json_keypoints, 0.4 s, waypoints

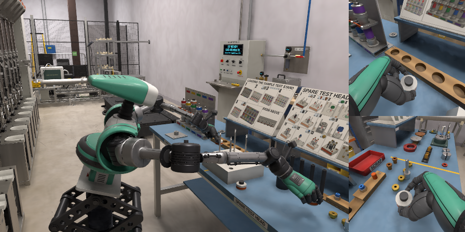R 779 -430 870, 55 18 -82, 32 -95 0, 23, tips 15 19 124, 15 72 125, 6 43 65, -10 41 57, -21 40 52. L 644 221 875, 54 -20 -82, -34 -94 0, 24, tips 15 -19 124, 15 -72 125, 6 -44 65, -9 -40 58, -21 -41 52. Base. Camera 130 -1215 1407, 16 95 -25, 99 -17 0
{"right": {"points": [713.2, -452.2, 967.4, 772.0, -409.5, 869.5, 786.0, -450.5, 869.6], "thumb": [14.7, 19.4, 124.2], "index": [15.4, 72.0, 125.2], "middle": [6.1, 43.5, 64.6], "ring": [-9.6, 41.5, 57.5], "little": [-21.5, 40.5, 52.1]}, "left": {"points": [578.9, 245.3, 972.9, 636.5, 200.9, 875.0, 651.5, 242.0, 874.9], "thumb": [15.0, -18.9, 124.3], "index": [15.4, -71.7, 125.4], "middle": [6.0, -43.6, 65.0], "ring": [-9.3, -39.8, 58.0], "little": [-21.3, -40.7, 52.4]}, "base": [0.0, 0.0, 0.000]}

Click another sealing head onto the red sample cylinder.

{"right": {"points": [693.2, -375.6, 1029.3, 756.2, -342.9, 931.5, 764.1, -370.3, 931.6], "thumb": [15.9, 37.0, 121.1], "index": [17.3, 55.2, 121.1], "middle": [6.1, 44.5, 63.6], "ring": [-10.6, 42.7, 56.0], "little": [-21.5, 41.6, 50.9]}, "left": {"points": [563.4, 260.7, 1066.7, 626.2, 227.9, 968.7, 633.7, 255.8, 968.4], "thumb": [16.3, -37.1, 120.6], "index": [17.5, -53.8, 120.5], "middle": [6.0, -44.6, 63.3], "ring": [-10.4, -40.7, 56.9], "little": [-21.4, -41.9, 51.0]}}
